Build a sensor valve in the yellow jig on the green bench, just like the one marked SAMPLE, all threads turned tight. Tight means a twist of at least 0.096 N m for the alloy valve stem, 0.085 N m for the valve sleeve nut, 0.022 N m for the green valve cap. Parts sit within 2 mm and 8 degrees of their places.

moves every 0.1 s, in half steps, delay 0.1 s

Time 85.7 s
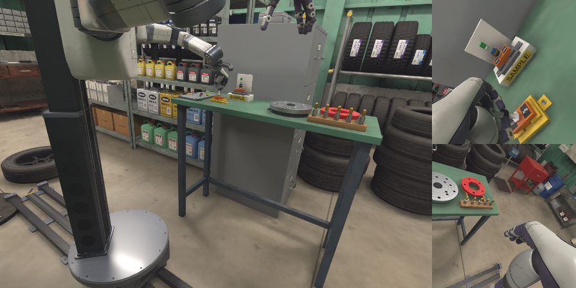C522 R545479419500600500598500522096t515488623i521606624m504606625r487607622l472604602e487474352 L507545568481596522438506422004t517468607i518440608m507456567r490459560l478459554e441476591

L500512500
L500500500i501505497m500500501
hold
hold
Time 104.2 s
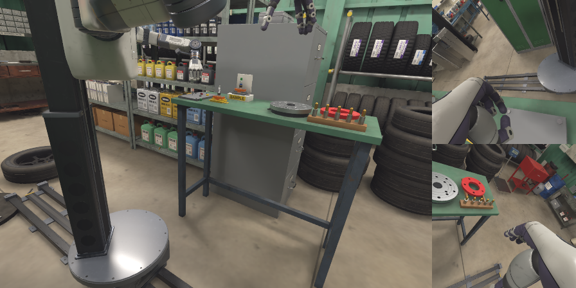C522 R545479419500600500598500522096t515488623i521606624m504606625r487607622l472604602e487474352 L468539575499600499490501599000t518465607i519448608m507457574r490460566l479461559e390479602

Lt500496500i500501500
Lt500496500
Lt500498500i500501500
L500500500t500498498i500503498m500500499r500500499l500500499
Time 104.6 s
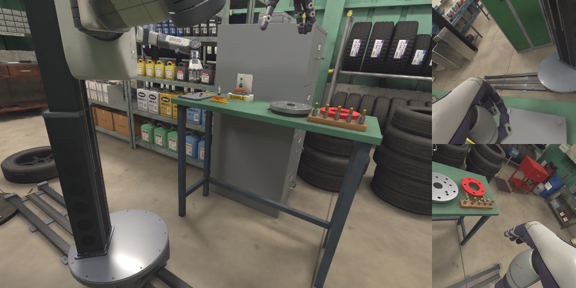C522 R545479419500600500598500522096t515488623i521606624m504606625r487607622l472604602e487474352 L468539575500600499490501599000t518461607i519448608m507457574r490460566l479461559e390479602

Lt500498498i501504498m500500497r500500497l500500498
Ll500500497
Lm500500497r500500497
Li500502499m500500497r500499498l500499498
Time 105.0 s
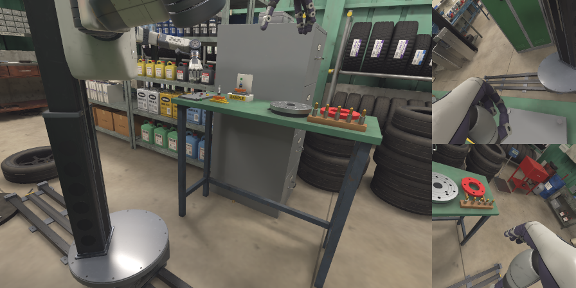C522 R544479419500600500598500522096t515488623i521606624m504606625r487607622l472604602e487474352 L468539575500600499490501599000t517460606i520449608m507456572r490460563l478461557e390479602

Lr500499498
Lm500500498
Ll501500499
hold
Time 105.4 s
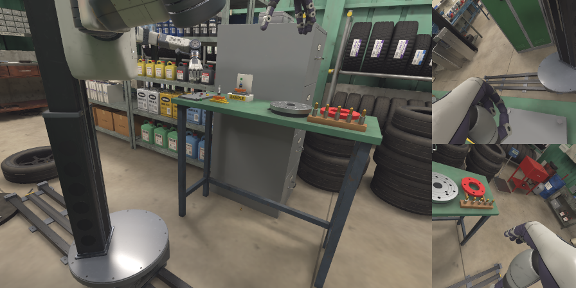C522 R545479419500600500598500522096t515488623i521606624m504606625r487607622l472604602e487474352 L468539575500600499490501599000t517461606i519449608m507456569r490459561l478460556e390479602

Lt500498499
hold
hold
L481498509502488500500t500499499i500500499
L458498518506476501500t500505501i499494500m500500502r499500501l500500501
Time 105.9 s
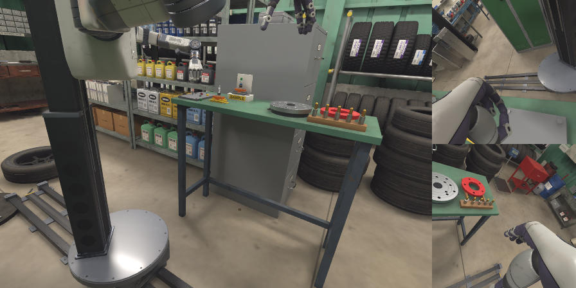C522 R545479419500600500598500522096t515488623i521606624m504606625r487607622l472604602e487474352 L468539575500600499490501599000t517461606i519449608m507456569r491459561l479460555e389479602

L429496529508462503500t499513501i498484501r500501503l500501503
L410496536510452503500t499514499i497481500m499499504r500502503l500501504
L395494542513442504500t500512500i498485500m499500502r500501503l500501503
L387494545513438506500t500507501m500500504r500500502
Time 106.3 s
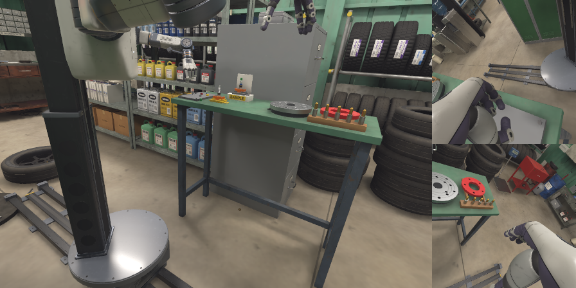C522 R545479419500600500598500522096t515488623i521606624m504606625r487607622l472604602e487474352 L457538580498600504469496595010t517471607i517436608m507456571r490460564l479461558e374479599

L385494547511436509500t500503500l500500501e366498429
L387494549511436509500m500500502r500499501e379498423
L387494549511436511500i500501500e390496416
L386494551509436511500
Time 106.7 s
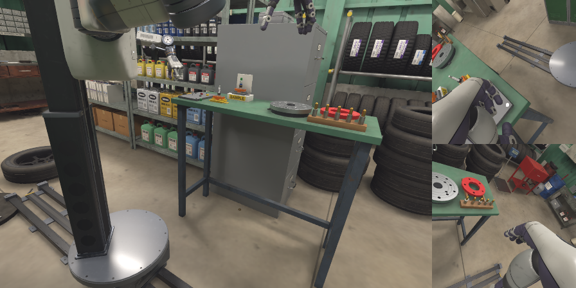C522 R544479419500600500598500522096t515488623i521606624m504606625r487607622l472604602e487475352 L435537589491599509434487574020t517477606i517428608m506456575r490460565l479461559e348478586

L387494549508436513500
L386494551508436513500
L388494551506438515500
L388494551504438516500e452478430
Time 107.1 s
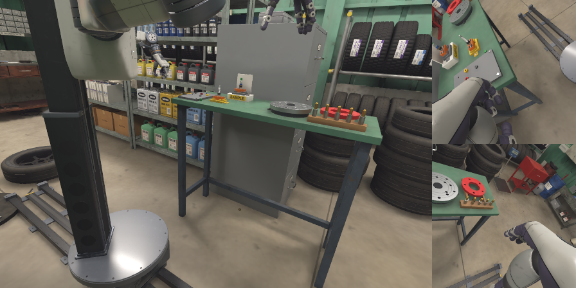C522 R544479419500600500598500522096t515488623i521606624m504606625r487607622l472604602e487474352 L410536600478597508409476534019t517477606i517429608m506456575r490460566l479461560e329473566

L397494548502442514500
L407496545502448512500
L426496536501458510500
L445498525501468508500
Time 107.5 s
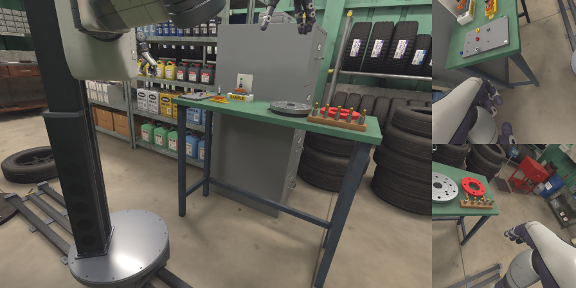C522 R544479419500600500598500522096t515488623i521606624m504606625r487607622l472604602e487475352 L391535608468595499405468499019t517477606i517429608m506456575r490460566l479461560e323470557

L472498514
L489500506500494502500
hold
hold
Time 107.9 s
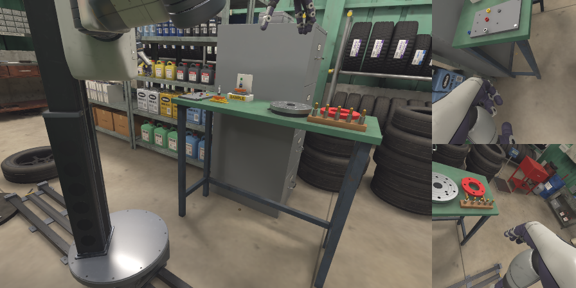C522 R545479419500600500598500522096t515488623i521606624m504606625r487607622l472604602e487475352 L385534611466594496407466489019t517477606i517429608m506456575r490460566l479461560e323469555

hold
hold
R500506500 L500506500
R500514500e500512500 L500514500e500516502
R500522500e500522500 L500522500e500526500
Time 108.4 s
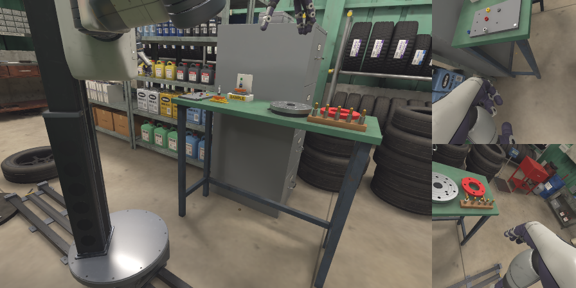C522 R545479419500600500598500522096t515488623i521606624m504606625r487607622l472604602e487475352 L385535611466594496407466489019t517477606i517429608m506456575r490460566l479461560e323469555

R500528500e500530500 L502528500e500534500
R500534500e500536500 L500534500e500538500
R500542500e500540500 L500540500e500540500
R500550500e500546498 L500550500e500546500
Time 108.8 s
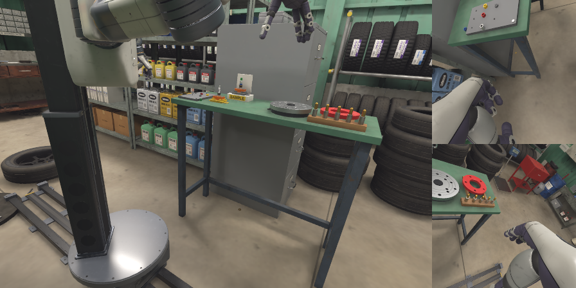C522 R545486419500600500598500522096t515488623i521606624m504606625r487607622l472604602e487482352 L385542611466594496407466489019t517477606i517429608m506456575r490460566l479461560e322476555

R500556500e498552498 L500556500e502548500
R500558500e498554498 L500558500e500552502
R500550500e498548498 L500550500e500546502
R500538500e500538500 L500538500e500538500
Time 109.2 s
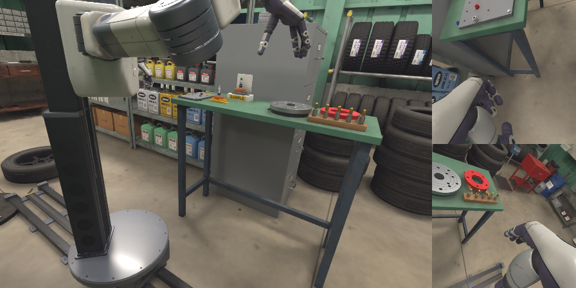C522 R544496419500600500598500522096t515488623i521606624m504606625r487607622l472604602e487489351 L385551610466594496407466489019t517477606i517429608m506456575r490460566l479461560e323483556

R500536500e500536500 L500536500e500536500
R500538500e500538500 L500538500e500538500
R500540500e500540500 L500540500e500540500
R500540500e500540500 L500540500e500540500
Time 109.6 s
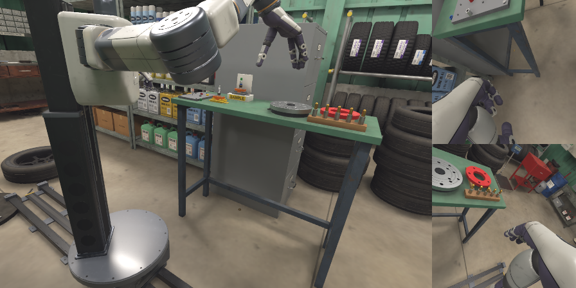C522 R545504419500600500598500522096t515488623i521606624m504606625r487607622l472604602e486498351 L385559611466594496407466489019t517477606i517429608m506456575r490460566l479461560e323493556

R500536500e500538500 L500538500e500538500
R500538500e500538500 L500538500e500538500
R500536500e500538500 L500536500e500538500
R500540500e500540500 L500538500e500538500
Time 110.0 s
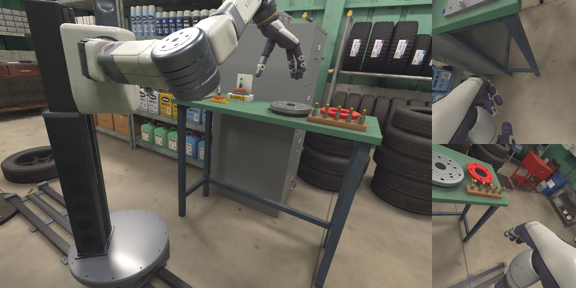C522 R544510419500600500598500522096t515488623i521606624m504606625r487607622l472604602e486504351 L385566611466594496407466489019t517477606i517429608m506456575r490460566l479461560e323498556

R500536500e500538500 L500536500e500538500
R500536500e500536500 L500536500e500538500
R500536500e500536500 L500536500e500538500
R500540500e500538500 L500540500e500538500
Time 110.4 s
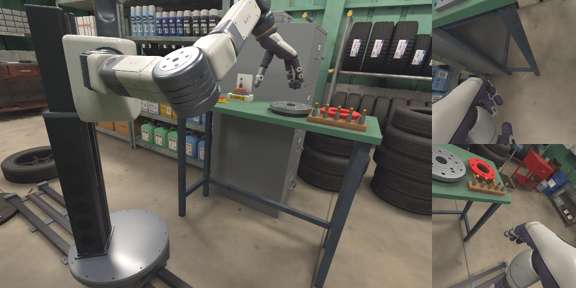C522 R544517419500600500598500522096t515488623i521606624m504606625r487607622l472604602e486511351 L385573611466594496407466489019t517477606i517429608m506456575r490460566l479461560e323505556

R500540500e500540500 L500540500e500538500
R500538500e500538500 L500538500e500538500
R500536500e500536500 L500536500e500536500
R500536500e500536500 L500536500e500536500
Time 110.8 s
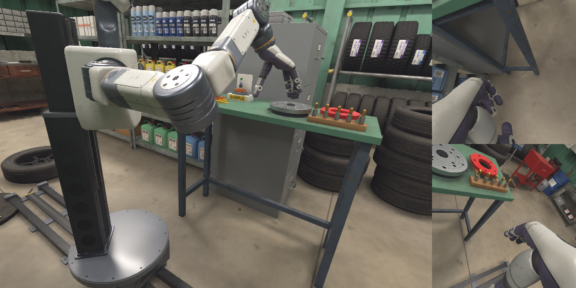C522 R544525419500600500598500522096t515488623i521606624m504606625r487607622l472604602e486518351 L385580611466594496407466489019t517477606i517429608m506456575r490460566l479461560e323512556

R500536500e500536500 L500536500e500536500
R500536500e500536500 L500536500e500536500
R500536500e500536500 L500536500e500536500
R500536500e500536500 L500536500e500536500
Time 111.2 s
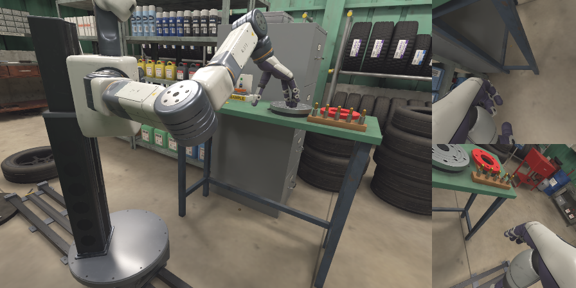C522 R544532419500600500598500522096t515488623i521606624m504606625r487607622l472604602e486527351 L385588611466594496407466489019t517477606i517429608m506456575r490460566l479461560e323521556

R500536500e500536500 L500536500e500536500
R500532500e500534500 L500532500e502536502
R500540500e500540500 L500540500e500540500
R500540500e500542500 L500540500e500542500
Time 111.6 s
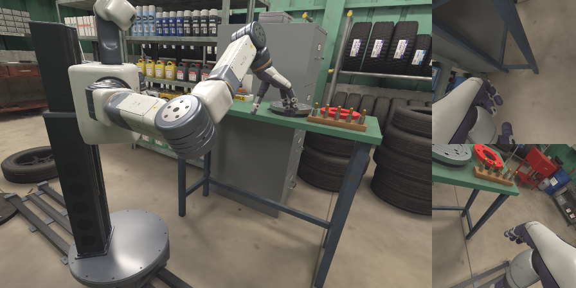C522 R544538419500600500598500522096t515488623i521606624m504606625r487607622l472604602e486532351 L385594611466594496407466489019t517477606i517429608m506456575r490460566l479461560e323526556

R500544500e500542500 L500542500e500542500
R500540500e500540500 L500540500e500540500
R500540500e500540500 L500540500e500538500
R500540500e500540500 L500540500e500538500
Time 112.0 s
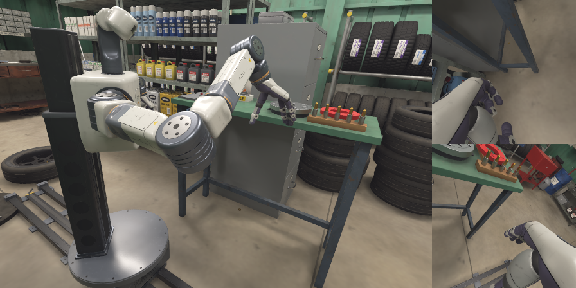C522 R544546419500600500598500522096t515488623i521606624m504606625r487607622l472604602e486540351 L385602611466594496407466489019t517477606i517429608m506456575r490460566l479461560e323534556

R500536500e500538500 L500538500e500538500
R500538500e500538500 L500538500e500538500
R500538500e500538500 L500538500e500538500
R500540500e500538500 L500538500e500540500
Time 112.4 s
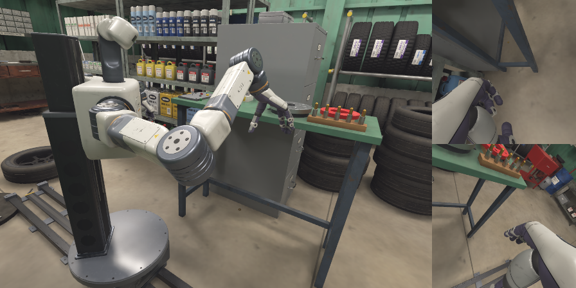C522 R544554419500600500598500522096t515488623i521606624m504606625r487607622l472604602e486549351 L385610611466594496407466489019t517477606i517429608m506456575r490460566l479461560e323543556

R500538500e500538500 L500538500e500538500
R500536500e500538500 L500538500e500538500
R500538500e500538500 L500538500e500538500
R500536500e500538500 L500536500e500538500
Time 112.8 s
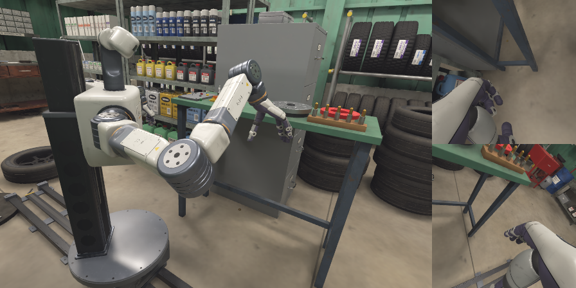C522 R544561419500600500598500522096t515488623i521606624m504606625r487607622l472604602e486556351 L385617611466594496407466489019t517477606i517429608m506456575r490460566l479461560e323550556

R500536500e500538500 L500536500e500538500
R500538500e500538500 L500538500e500538500
R500540500e500538500 L500540500e500538500
R500540500e500538500 L500538500e500538500
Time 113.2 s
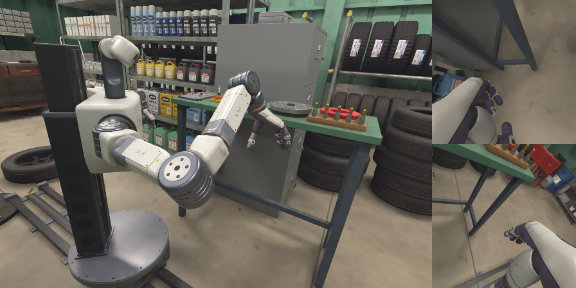C522 R544569419500600500598500522096t515488623i521606624m504606625r487607622l472604602e486563351 L385624611466594496407466489019t517477606i517429608m506456575r490460566l479461560e323557556

R500536500e500536500 L500536500e500536500
R500534500e500536500 L500534500e500536500
R500534500e500536500 L500534500e500536500
R500530500e500532502 L500530500e500534500
